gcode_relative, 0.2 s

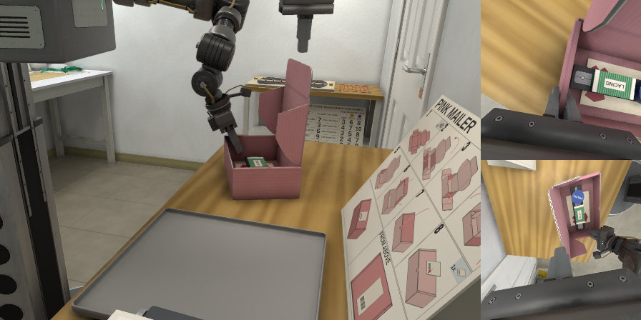R 606 -5 331, 4 18 -98, -100 -7 -5, 0. L 470 116 43, 42 3 -91, 7 -100 0, 9. Base. Camera 430 -897 383, 4 94 -35, 100 -4 3

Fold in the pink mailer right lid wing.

T1 G91 G1 X6.5 Y12.1 Z-0.5 A-0.4 B0.8 C0.2 S0.0
T2 G91 G1 X0.0 Y0.0 Z0.0 A0.0 B0.0 C0.0 S0.0
